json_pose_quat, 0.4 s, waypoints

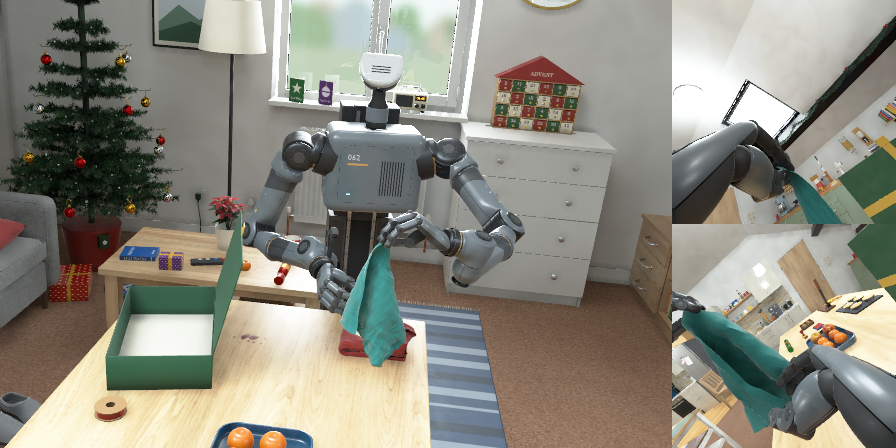R 572 -87 201, 53 80 -26, 83 -55 0, 28, tips 17 25 123, 26 69 125, 6 69 124, -15 70 121. L 647 -47 381, 15 -90 -40, -7 39 -92, 0, tips 14 -46 120, 24 -52 124, 6 -56 124, -13 -49 121. Base. Camera 2046 -319 917, -94 11 -34, 9 99 7
{"right": {"position": [0.572, -0.087, 0.201], "rotation": [0.287, -0.700, -0.377, -0.534], "gripper": 0.028, "thumb": [0.017, 0.025, 0.123], "index": [0.026, 0.069, 0.125], "middle": [0.006, 0.069, 0.124], "ring": [-0.015, 0.070, 0.121]}, "left": {"position": [0.647, -0.047, 0.381], "rotation": [0.046, -0.071, 0.834, -0.546], "gripper": 0.000, "thumb": [0.014, -0.046, 0.120], "index": [0.024, -0.052, 0.124], "middle": [0.006, -0.056, 0.124], "ring": [-0.013, -0.049, 0.121]}, "base": [0.000, 0.000, 0.000]}

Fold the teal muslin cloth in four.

{"right": {"position": [0.585, -0.066, 0.194], "thumb": [0.017, 0.026, 0.123], "index": [0.025, 0.069, 0.125], "middle": [0.006, 0.070, 0.124], "ring": [-0.015, 0.069, 0.121]}, "left": {"position": [0.646, -0.047, 0.381], "thumb": [0.020, -0.065, 0.110], "index": [0.023, -0.038, 0.117], "middle": [0.006, -0.046, 0.120], "ring": [-0.013, -0.050, 0.121]}}
